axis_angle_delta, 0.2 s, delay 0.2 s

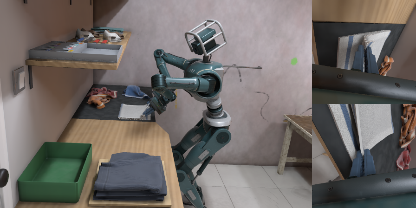R 384 -158 836, 76 1 -65, 65 0 76, 4. L 407 77 837, 76 0 -65, 65 0 76, 5. Base. Camera 438 1941 1516, -5 -95 -31, -100 3 6

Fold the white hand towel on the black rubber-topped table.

right position: 2.6 1.3 2.1; rotation: -0.36 0.73 0.57 16.1; gripper: 2.0
left position: -1.6 0.8 1.8; rotation: -0.35 0.73 0.58 16.1; gripper: 2.0
base: 0.0 0.0 0.0
